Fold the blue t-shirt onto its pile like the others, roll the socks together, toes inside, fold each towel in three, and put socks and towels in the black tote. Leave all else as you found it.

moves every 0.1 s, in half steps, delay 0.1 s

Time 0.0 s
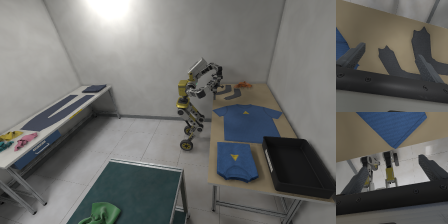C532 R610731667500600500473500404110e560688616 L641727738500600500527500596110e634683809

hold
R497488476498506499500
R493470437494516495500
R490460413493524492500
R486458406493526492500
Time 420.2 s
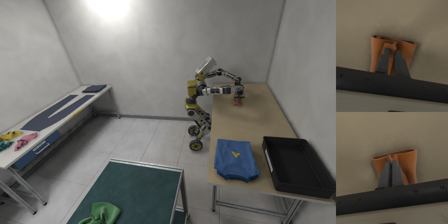C532 R689769678501600500404501528019e633697635 L702769733500600500596500473029e658701789

R500500500500500500536 L500500500501502502527
L500500500
hold
hold
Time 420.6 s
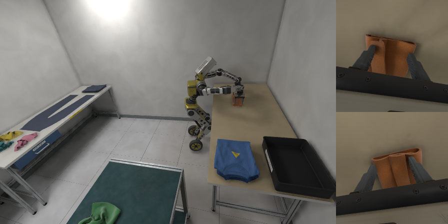C532 R689769678501600500404501528070e633697635 L702769733499600500596501472070e658701788

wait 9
L504500499
L510500497
L511502496
L511502496
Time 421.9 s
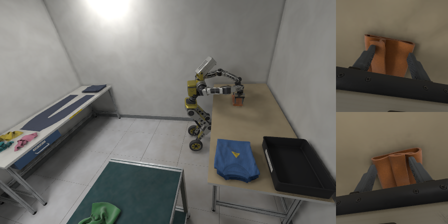C532 R689769678501600500404501528070e633697635 L703769733500600500596500473070e658702788

R500498500 L511500496
L513500496
R500498500 L513502496
R500498500 L511502496
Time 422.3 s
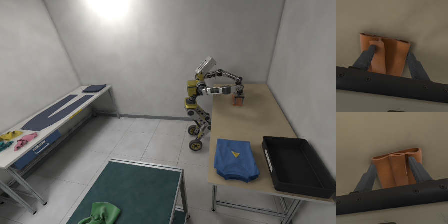C532 R689768678501600500404501528070e633697635 L706769732499600500596501473070e658703785

R498494501 L507494496
R496488501 L506484498
R497486503 L504480499
R497486503 L502482499
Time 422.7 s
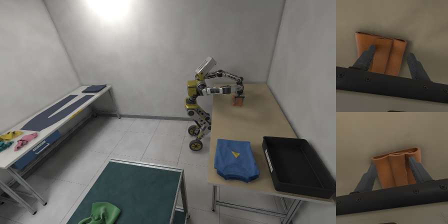C532 R688767678501600500404501528070e632697634 L708768732499600500596501473070e658703782

L502490499
hold
hold
hold
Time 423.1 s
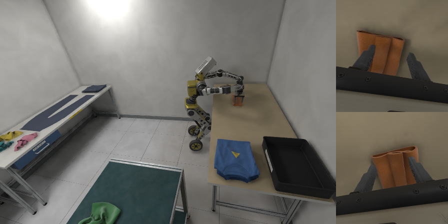C532 R688765678501600500404501528070e632696634 L708765732500600500596501473070e658702782

R492500502499500498460 L488500502499500498460
R485500507499500496460 L476500503499500496460
R481498508499500496460 L471498507498498494460
R484500509499500496460 L470500505498500494470
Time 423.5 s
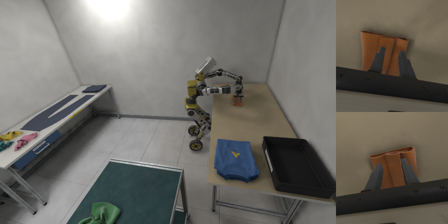C532 R686765679503600500404503528030e631695633 L705765732501600500596498473016e658701786

R484500509499500496500 L472500504499500496500
R483500507499500496500 L472500504499500496500
R483500507499500496500 L471500507499500496500
R481500508499500496500 L471500507499500496500
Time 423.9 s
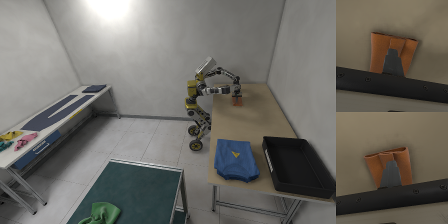C532 R682765681506600499404506528000e629695632 L699765733505600499596494473000e657697792

R481500508499500496500 L472500504499500496500
R483500507499500496500 L474500504499500496500
L482500503
R496500501499500498500
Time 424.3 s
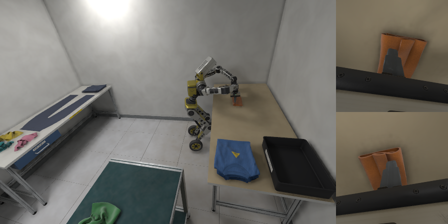C532 R679765682508600498404509527000e628694631 L693766734508600498596491473000e657694797

R500500500
hold
R500502500 L499502498
R500508500 L500508500
R500516500 L502514499
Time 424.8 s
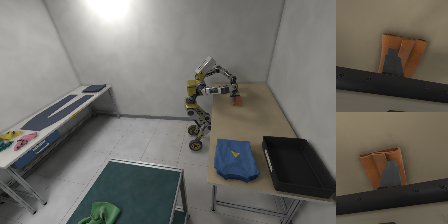C532 R679765682509600498404510527000e628694630 L692766734508600498596492473000e657694798

R500518500 L502518499
R498518501e503500503 L500520500
R498518501 L500520500
R500518500 L500518500
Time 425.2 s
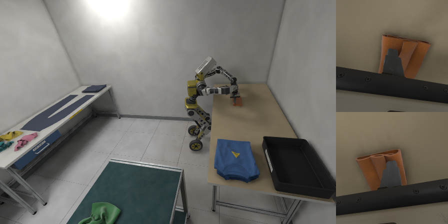C532 R678769682509600498404509527000e628695631 L693769734508600498596492473000e657696797

R500516500 L502514499
R500512500 L500512500
R500510500 L500512500
R500510500 L500512500
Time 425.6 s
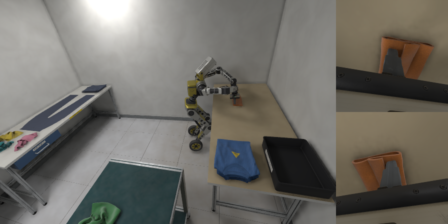C532 R678772682509600498404509527000e629696631 L693772734508600498596492473000e657697797

R500512500 L500510500
R500512500 L500510500
hold
hold
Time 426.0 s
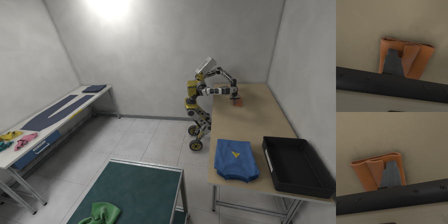C532 R678774682509600498404510528000e629697631 L693774734508600498596491473000e658698797

L498506501
hold
R502506499500500500540 L500506500500500500540
R506504498500500500540 L504506499500500500540
R508504498501500502530 L508504498501500502533
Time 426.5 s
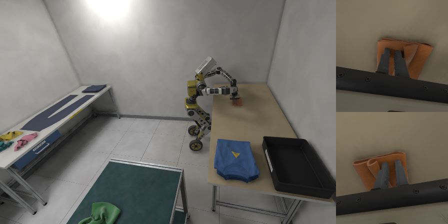C532 R679774682510599498404510528030e629697631 L693774734509600498596491473027e658698797

R510506497 L510504497501500502500
R511504496 L510504497
L508504498
hold
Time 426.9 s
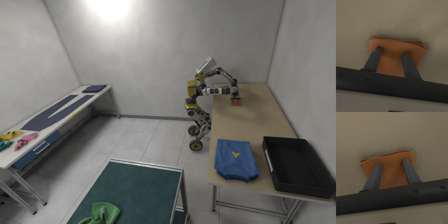C532 R681774682509600498404509528045e630697632 L695774733508600498596492473045e658699796

R501504498
hold
B499500500
B492500500
B480500500
B465500500
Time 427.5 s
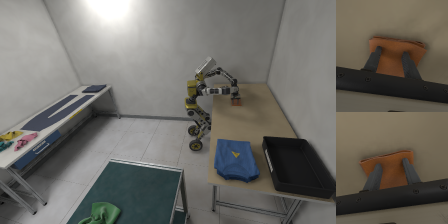C532 R680774682509600498404509528044e629697632 L694774733508600498596492473045e657699796

B453500500
B444500500
B440500500
B439500500
